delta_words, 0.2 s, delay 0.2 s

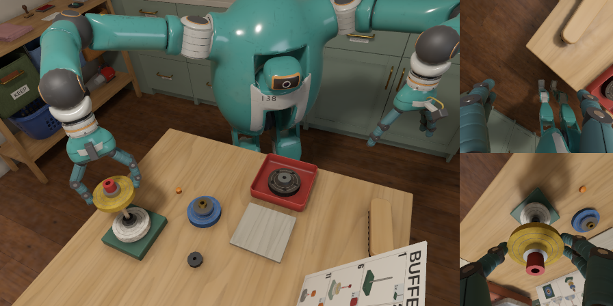R -299 514 423, 11 97 -21, 89 0 46, 81, tips 0 -52 146, 12 45 146, -12 48 146. L 380 540 569, 0 100 0, -98 0 -22, 126, tips 0 75 145, 12 -74 147, -12 -74 147. Base. Camera 690, -6 71 71, 100 8 0

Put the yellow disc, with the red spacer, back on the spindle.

R down 12 close 15t500506500i500497500m500493500 L right 0 B500500500
